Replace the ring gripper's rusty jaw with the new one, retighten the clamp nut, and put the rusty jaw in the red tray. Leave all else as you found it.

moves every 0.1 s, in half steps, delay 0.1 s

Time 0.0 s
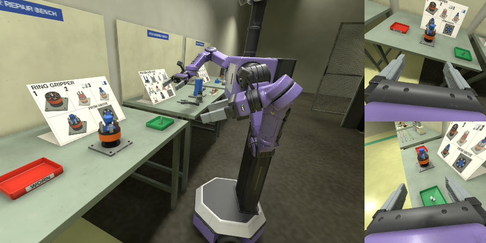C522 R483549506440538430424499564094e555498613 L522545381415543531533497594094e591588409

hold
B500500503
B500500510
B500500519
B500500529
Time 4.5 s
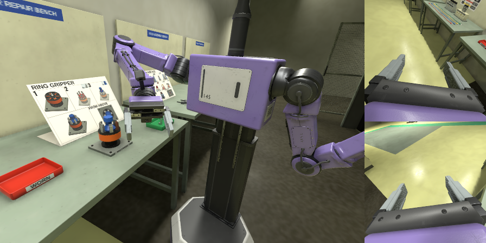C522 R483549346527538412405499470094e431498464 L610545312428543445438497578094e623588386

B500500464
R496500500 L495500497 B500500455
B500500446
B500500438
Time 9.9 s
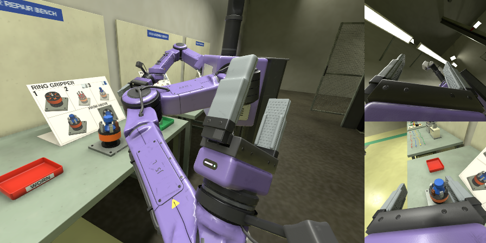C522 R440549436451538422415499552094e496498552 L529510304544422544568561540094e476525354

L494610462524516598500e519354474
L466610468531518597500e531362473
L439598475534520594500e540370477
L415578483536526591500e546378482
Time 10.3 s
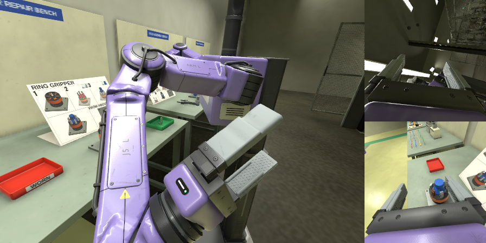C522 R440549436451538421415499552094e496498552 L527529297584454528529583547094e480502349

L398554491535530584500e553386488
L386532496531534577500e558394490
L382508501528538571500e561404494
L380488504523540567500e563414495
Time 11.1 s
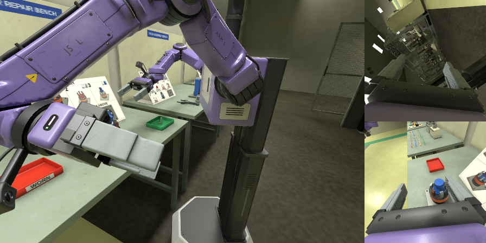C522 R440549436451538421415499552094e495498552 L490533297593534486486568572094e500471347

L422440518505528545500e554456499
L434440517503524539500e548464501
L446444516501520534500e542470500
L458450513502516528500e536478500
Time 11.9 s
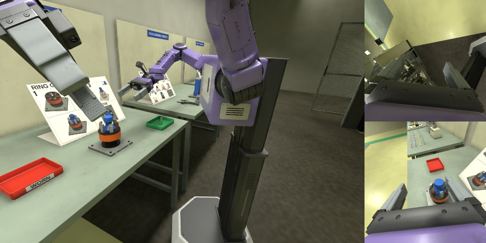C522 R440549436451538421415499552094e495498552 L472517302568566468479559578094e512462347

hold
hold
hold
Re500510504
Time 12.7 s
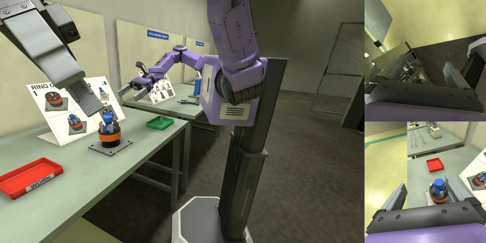C522 R440549436451538422415499552094e495503554 L471516302566567468479558578094e512462347

Re502552514
R500500500500500500466e504552515 L499500502500500500466
R498502499504498500500e498528504 L494506508502500505500
R495504497510498498500 L486514520502500510500
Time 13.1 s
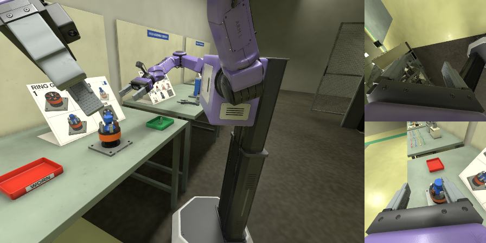C522 R440549436451539422415498552060e496511556 L471516303566568468478558578060e512462347

R488508492520496496500 L472530540506500520500
R482512487532494493500 L458546560508500530500
R477516484542492491500 L446556576510500540500
R473516487546490491500 L437560585511500545500
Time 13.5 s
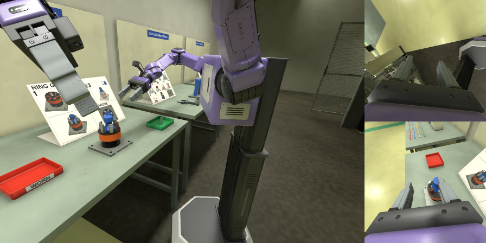C522 R438551434456552427413493548060e491500549 L465522312555578470470552580060e516463342

R472516489547490490500e476406417 L434562590512500548500
R472516489547488490500 L432562594514498549500
R475516488546488487500 L432562596514498549500
R476514486546486487500 L430560595514498549500
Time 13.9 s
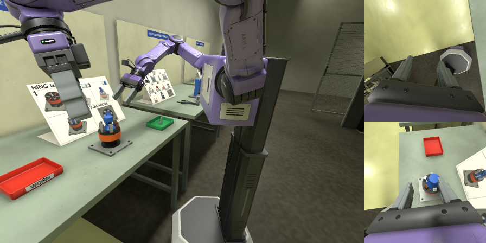C522 R433554432462571440410487541060e488489539 L455532325534591475459538583060e518467334

R478514485545484484500 L431560593514498549500
R478514485545482484500 L431560593516498550500
R477512487544482483500 L432560594516498550500
R477512489544482483500 L432558596516498550500
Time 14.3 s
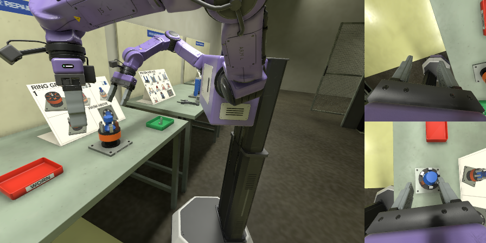C522 R428557430476589461405486527060e481485522 L442543343505599484450517585060e518476325

R477512489542482482500 L432558596516500550500
R477512489542482482500 L432556596517500548500
R477510489540482482500 L434556590515500547500
R477512489538482481500 L436552587516500545500
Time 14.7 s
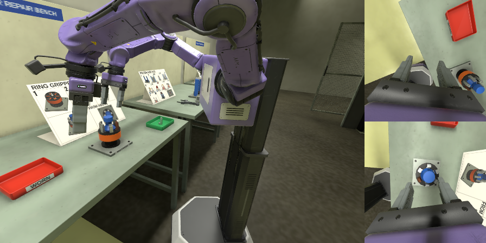C522 R425558428487597480402490515060e477485509 L431552356481598491447498585060e515481323

R481516489533484483500 L447542572513500537500
R486524491525486485500 L461530557510500529500
R491528496516492490500 L479518534507500519500
R496528498509496495500 L491510518
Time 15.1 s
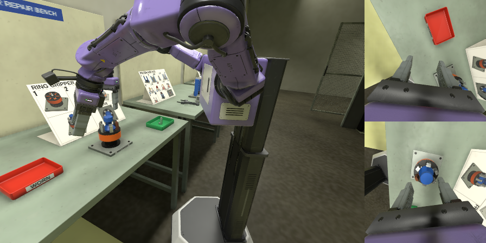C522 R422562426499600497400499505060e475489492 L423558368461592497449482584060e510485323

R498518499
R500510500
hold
hold
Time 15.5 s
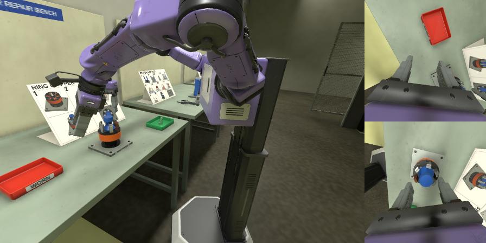C522 R421565426500600500400500504060e474492489 L422559369459591498450479584060e510485323

hold
R499508502500500500497
R498516504500500500497
R497530505
R497540507
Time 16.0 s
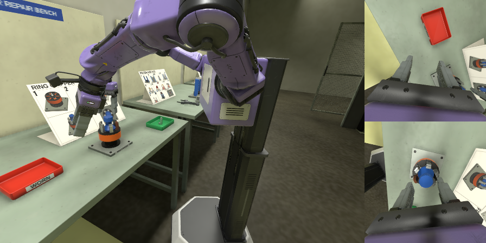C522 R421567426500600500400500504057e474493489 L422559369459591498450479584060e510485323

R499544506
R500542504
R501532503
R500522500
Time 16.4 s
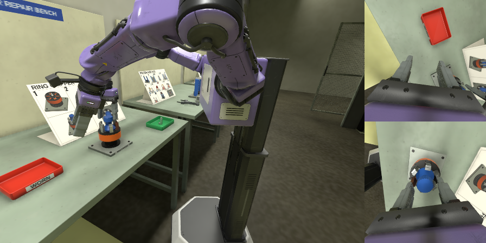C522 R421574427500600500400500504057e472496489 L422559369459591498450479584060e510485323

hold
R500504500
hold
R500500500500500500460
R500500500500500500460
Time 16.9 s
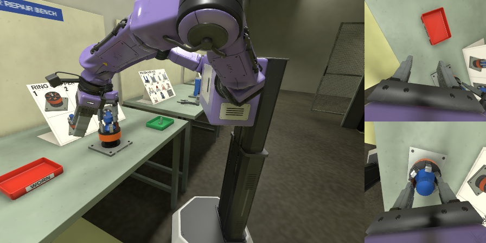C522 R421576427500600500400500504057e472497489 L422559369459591498450479584060e510485323

R500500500500500500460
R500500500499500502463
R500500500499492502500
R500500500499454502500
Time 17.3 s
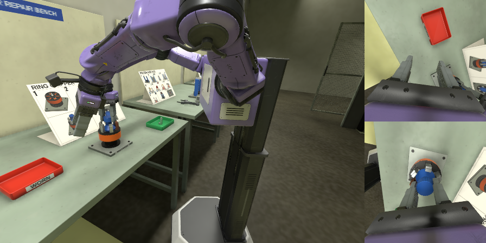C522 R421576427500600500400500504037e472497489 L422559369459591498450479584060e510485323

R500500500499410502500
R500500500499378502500e497502501
R500500500499364502500
R500500500499360502500
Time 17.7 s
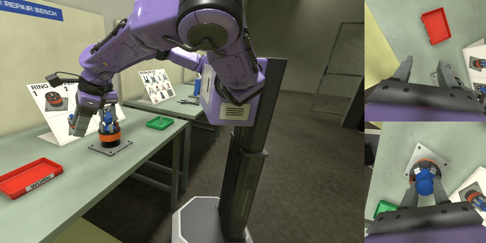C522 R421576427500600500411500454037e472497490 L422559369459591498450479584060e510485323

R500500500499360502500
R500500500500360500500
R500500500500366500500
R500500500500404500500
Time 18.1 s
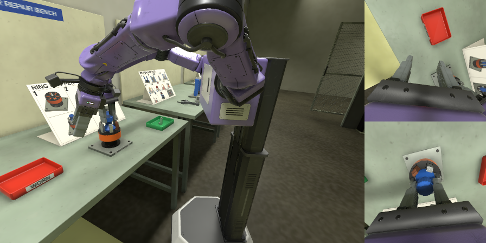C522 R421576427500600500473500404037e471498490 L422559369459591498450479584060e510485323

hold
R500500500500482500500
hold
hold
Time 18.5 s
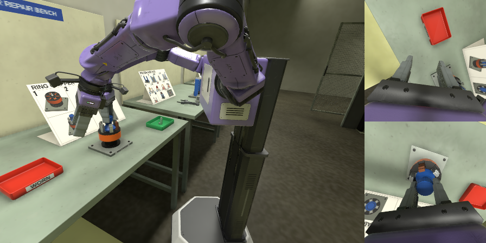C522 R421576427500600500505500400037e471499491 L422559369459591498450479584060e510485323

hold
R500500500500500500514
R500500500500500500510
hold
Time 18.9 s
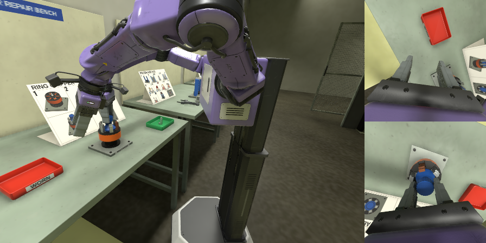C522 R421576427500600500505500400050e471499491 L422559369459591498450479584060e510485323

hold
R502500501500524500500
R502500501500568500500e504492497
R499500502500608500500
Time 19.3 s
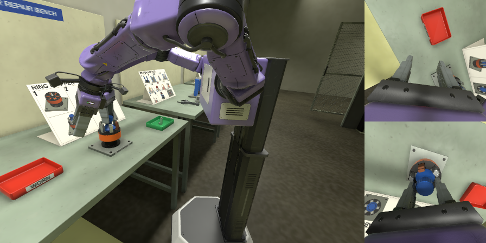C522 R421576427500600500491500400047e471499490 L422559369459591498450479584060e510485323

R500500500500630500500
R500498500499638502500
R500498500499640502500
R499498502500640500500
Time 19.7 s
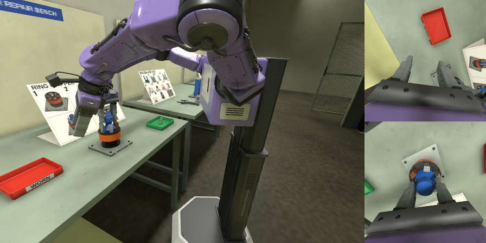C522 R421576427500600500423500436047e472497490 L422559369459591498450479584060e510485323

R499500502500640500500e505490494
R500500500500640500500
R500500500500640500500
R500500500500638500500
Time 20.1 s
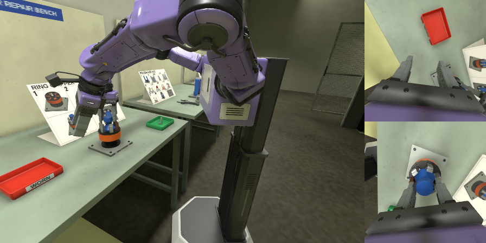C522 R421576427500600500401500513047e472496489 L422559369459591498450479584060e510485323

R500500500500638500500
R500500500500638500500e507488495
R500500500500640500500
R502500501500640500500
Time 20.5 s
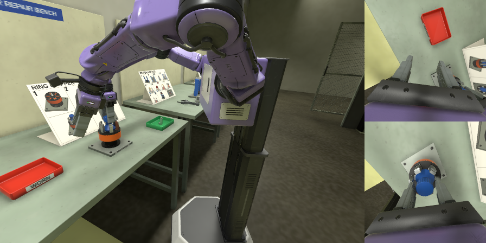C522 R421576427500600500433500575047e473496488 L422559369459591498450479584060e510485323

R500498500500640500500
R500498500500640500500
R500500500500640500500
R502500501500640500500e509486486
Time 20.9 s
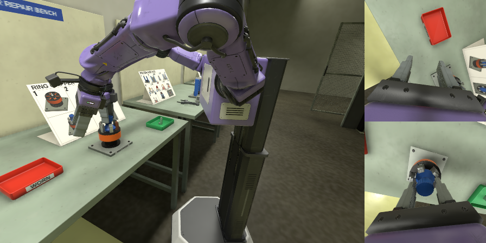C522 R421575427500600500510500600047e473494487 L422559369459591498450479584060e510485323

R502500501500638500500
R500500500500638500500
R500498500500640500500
R500500500500640500500
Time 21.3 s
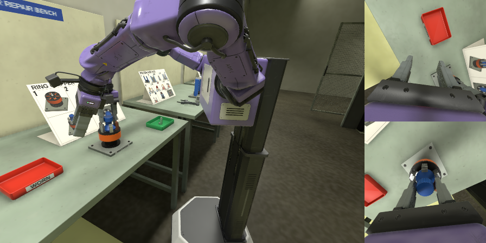C522 R421576427500600500585500552047e475491485 L422559369459591498450479584060e510485323

R500500500501640498500
R500500500500614500500
R500500500500572500500
hold
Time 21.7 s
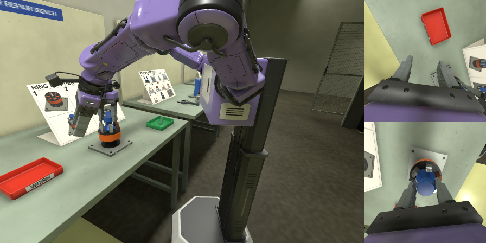C522 R421576427500600500599500486047e476490483 L422559369459591498450479584060e510485323

hold
R500498500500502500460
R500498500500500500460
R499498502500498500490
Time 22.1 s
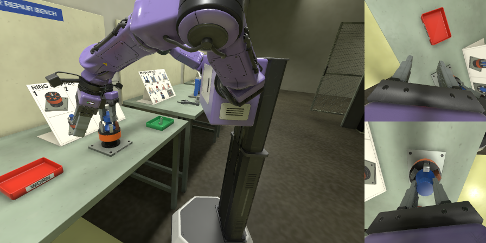C522 R421576427500600500598500482037e476490483 L422559369459591498450479584060e510485323

R499498502500498500490
R499498502500474500490e501498498
R499498502500432500500
R499498502500392500500
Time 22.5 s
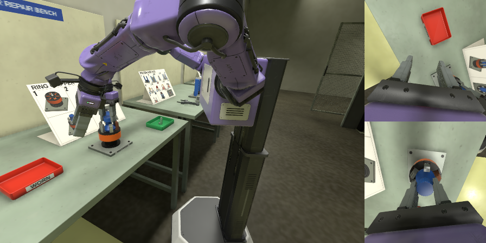C522 R421576427500600500599500490037e476490483 L422559369459591498450479584060e510485323

R500498500500370500500
R500498500500364500500
R500498500500362500500
R500498500500360500500e494508508
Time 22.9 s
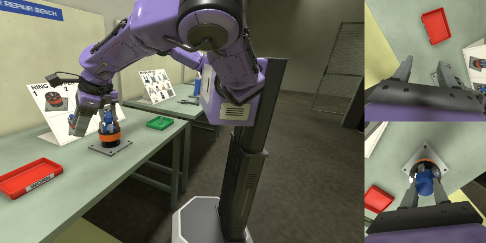C522 R421576427500600500574500568037e475492485 L422559369459591498450479584060e510485323

R499498502500360500500
R499498502500360500500
R499498502500360500500
R499498502500360500500
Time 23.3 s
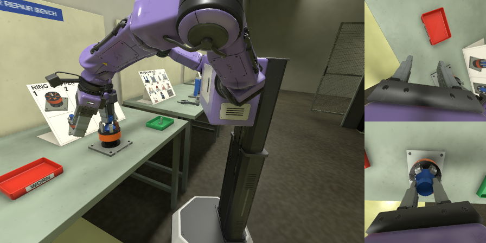C522 R421576427500600500511500599037e474493486 L422559369459591498450479584060e510485323

R499498502500360500500
R499498502500362500500
R499498502500362500500e497504505
R499498502500360500500
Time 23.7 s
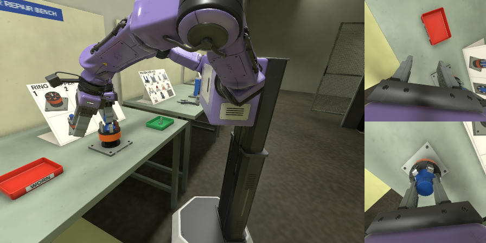C522 R421575427500600500427500568037e473495488 L422559369459591498450479584060e510485323

R499498502500360500500
R499498502500360500500
R499498502500360500500
R499498502500360500500
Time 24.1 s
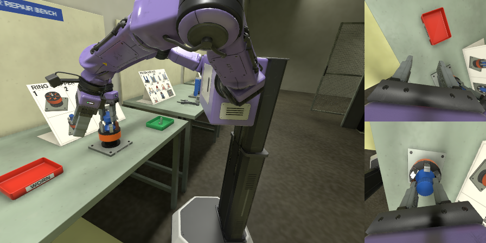C522 R421575427500600500400500493037e472497489 L422559369459591498450479584060e510485323

R499498502500360500500
R499498502500362500500e499502502
R499498502500362500500
R499498502500360500500
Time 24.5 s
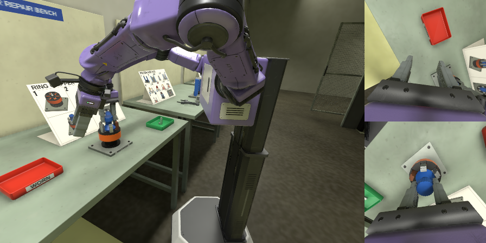C522 R421575427500600500437500422037e472498490 L422559369459591498450479584060e510485323

R499498502500360500500
R499498502500384500500
R499498502500428500500
hold
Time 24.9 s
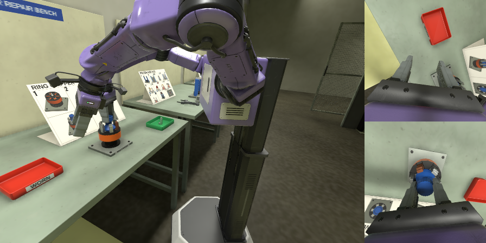C522 R421575427500600500501500400037e471498491 L422559369459591498450479584060e510485323

hold
hold
hold
R499498502500502500514
R499498502500502500510
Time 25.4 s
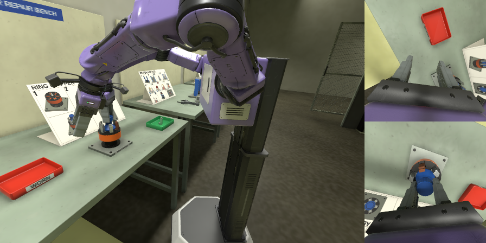C522 R421575427500600500506500400037e471499491 L422559369459591498450479584060e510485323

hold
hold
R501502498500508500500
R501502498500546500500
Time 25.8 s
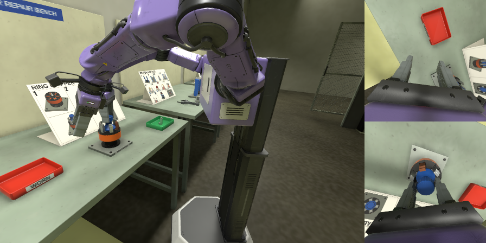C522 R421575427500600500505500400047e471498491 L422559369459591498450479584060e510485323

R501500498500588500500
R502500501500622500500e504490495
R502500501500634500500
R500500500500638500500
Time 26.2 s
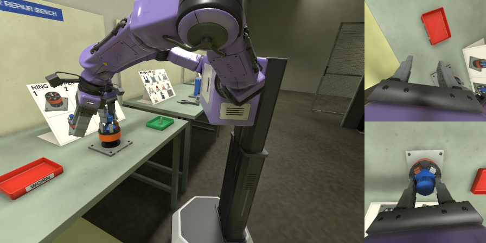C522 R421575427500600500455500411047e472498490 L422559369459591498450479584060e510485323

R500498500500640500500
R500498500500640500500
R500500500500640500500
R500500500500640500500e505490494
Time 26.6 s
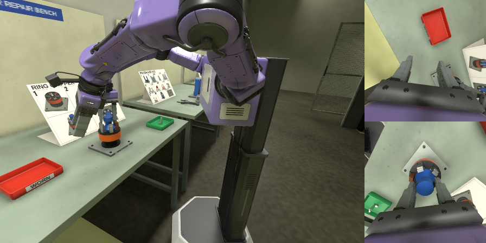C522 R421575427500600500404500472047e472497489 L422559369459591498450479584060e510485323

R500500500500640500500
R500498500500638500500
R500500500500638500500
R500500500500640500500
